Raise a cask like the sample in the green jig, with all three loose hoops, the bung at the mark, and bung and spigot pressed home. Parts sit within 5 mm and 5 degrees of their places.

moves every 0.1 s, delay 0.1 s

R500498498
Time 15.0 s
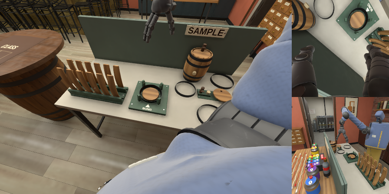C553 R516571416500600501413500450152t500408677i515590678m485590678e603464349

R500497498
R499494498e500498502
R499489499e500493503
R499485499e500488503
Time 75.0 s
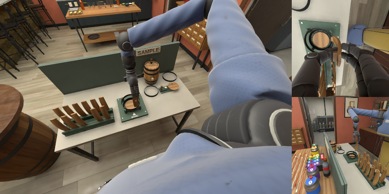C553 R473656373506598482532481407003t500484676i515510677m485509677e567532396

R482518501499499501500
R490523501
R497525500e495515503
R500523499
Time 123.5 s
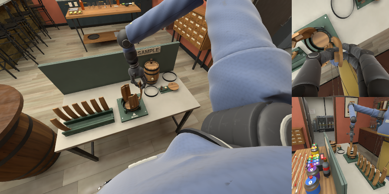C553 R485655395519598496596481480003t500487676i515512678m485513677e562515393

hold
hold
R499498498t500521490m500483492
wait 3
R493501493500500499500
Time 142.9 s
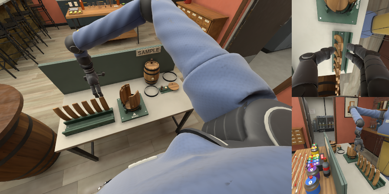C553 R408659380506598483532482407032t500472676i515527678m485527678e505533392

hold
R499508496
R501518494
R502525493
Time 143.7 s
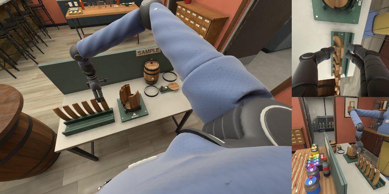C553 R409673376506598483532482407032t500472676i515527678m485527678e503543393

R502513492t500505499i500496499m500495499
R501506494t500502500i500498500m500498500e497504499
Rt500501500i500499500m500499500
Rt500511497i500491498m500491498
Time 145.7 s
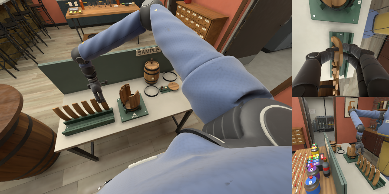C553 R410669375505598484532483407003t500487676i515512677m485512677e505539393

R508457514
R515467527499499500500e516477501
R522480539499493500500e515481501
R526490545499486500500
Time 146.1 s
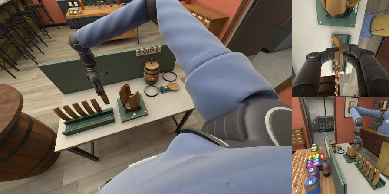C553 R416656386506598483536482408003t500487676i515512677m485512677e511530394

R527497545499480499500
R527499545500476499500
R527498544501475500500
R530498542501474500500
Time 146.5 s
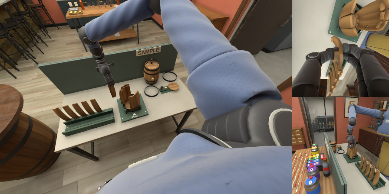C553 R428656405512598484563480425003t500487676i515512677m485512677e514525393

R535498539501474500500e505487498
R539498535501474500500e509485498
R543498531501474500500
R546498527501473500500e525495503
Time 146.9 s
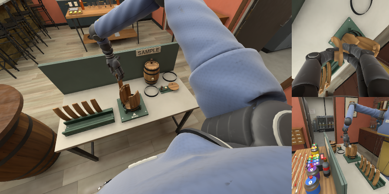C553 R444655422517598490587481454003t500487676i515512677m485512677e520518392

R549499515501473500500e536499505
R550499501501474500500e540494503
R548498484500473500500e545497503
R542497471500473500500e547501502
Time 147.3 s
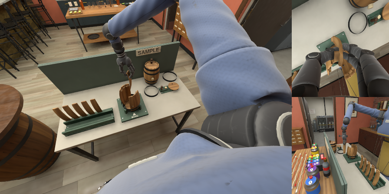C553 R465656424519598498598481491003t500487676i515512677m485512677e538515393

R536498463500474500500e541499500
R530498460500476499500
R522498466500481499500
R515498475500487500500
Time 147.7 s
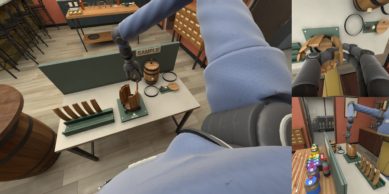C553 R478656410518598505595481525003t500487676i515512677m485512677e553513393

R507499487499493500500
R502499495
hold
hold
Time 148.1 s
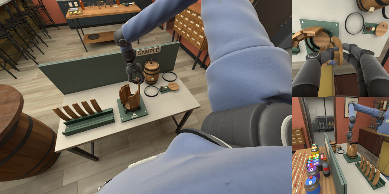C553 R480656407518598506593481531003t500487676i515512677m485512677e555512392

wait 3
R500498499
hold
hold
R498502488501500498500
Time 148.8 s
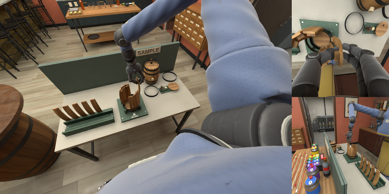C553 R480656407518598506593481531003t500487676i515512677m485512677e556512392

R497507478502500497500
R496517479
R497526487
R498530493e494529508
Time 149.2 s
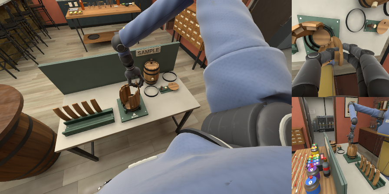C553 R479663400521598507593478531003t500487676i515512677m485512677e550516394

R499527496e499533508
R499522497e501527506
R500517498e498519504
R499514497
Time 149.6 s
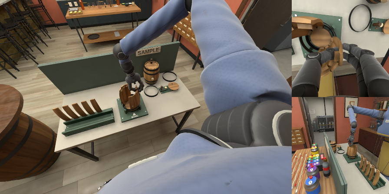C553 R479673399521598507593478531003t500487676i515512677m485512677e549526396

R498512497
R499508498
R500502499
hold
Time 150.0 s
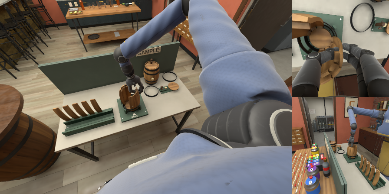C553 R479677399521598507593478531003t500487675i515513677m485512677e548529397

hold
Rt500516493i500486495m500487495
Rt500505498i500495499m500496499
Rt500499500i500501500m500501500
Rt500498500i500502500m500502500
Rt500497500i500503500m500503500
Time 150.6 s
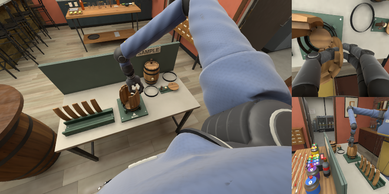C553 R479677399520598507593478531006t500486676i515514678m485514678e548529397

hold
hold
Rt500499500m500501500
R499498498t500495501i500504500m500504500
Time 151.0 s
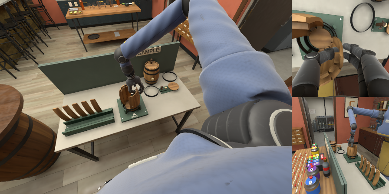C553 R479678399520598507593478531011t500483676i515516678m485516678e548529397

R497495498t500489501i500510500m500510500
R496493497i500510500m500510500
R495490497
R494487497t500497500
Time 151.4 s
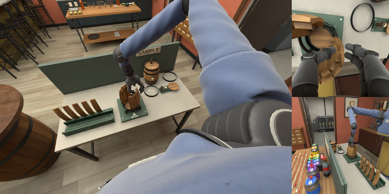C553 R478675398520598507593478531030t500473677i515526678m485525678e547528397

R493480497
R492472496
R488464494500502499500
R481460493501505500500e491479495
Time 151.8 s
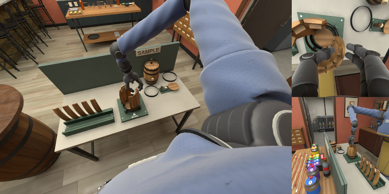C553 R474664397520598507593478530032t500472677i515527678m485527678e547522396

R469468490501511501500e480485496
R457478487501518502500
R450486485500525503500
R449489486500529503500
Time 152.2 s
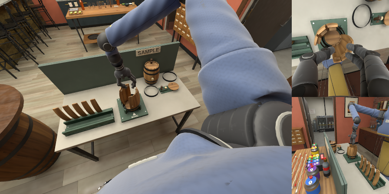C553 R458654393519598504598481506032t500472677i515527678m485527678e536518395

R450492486501531503500
R450494485501531503500e466503497
R450496484500531503500e463497494
R448496484500531502500e464503495
